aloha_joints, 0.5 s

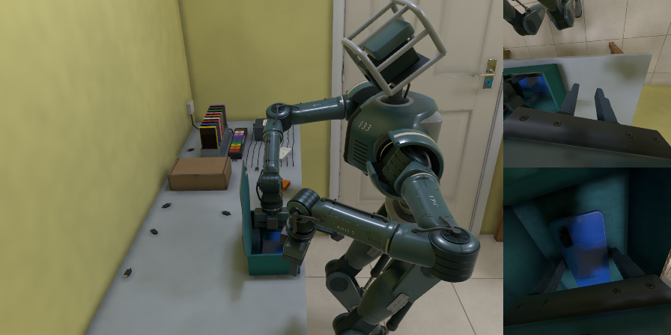R joints 87 2 -109 88 88 -61 -3, 396 98 17, 1 17 -99, -100 1 0, 86. L joints 121 93 -119 127 95 -82 14, 336 348 151, 10 -18 -98, 35 93 -13, 30. Torso joints 373. Base. Camera 364 1158 874, 7 -88 -48, -100 -4 -7
[2.110, 1.620, -2.069, 2.218, 1.665, -1.432, 0.247, 0.28, 1.513, 0.027, -1.908, 1.528, 1.528, -1.058, -0.046, 0.78, 0.373, 0.000, 0.000, 0.000]

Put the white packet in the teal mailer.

[2.110, 1.620, -2.069, 2.218, 1.665, -1.433, 0.247, 0.28, 1.572, 0.050, -1.853, 1.582, 1.568, -1.116, -0.031, 0.79, 0.373, 0.000, 0.000, 0.000]
